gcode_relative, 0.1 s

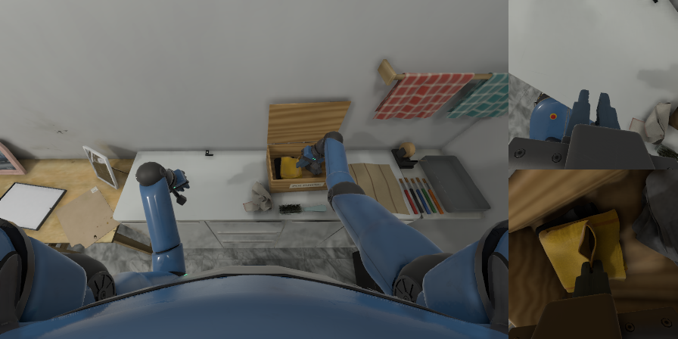R 633 -224 71, 4 44 -90, -16 -88 -44, 3. L 455 284 184, 31 -7 -95, 45 -87 21, 13. Base. Head 0 58. Camera 99 0 882, 53 0 -85, 0 -100 0

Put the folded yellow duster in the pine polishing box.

T1 G91 G1 X-0.7 Y-1.2 Z-0.5 A0.5 B0.5 C0.0 S0.0
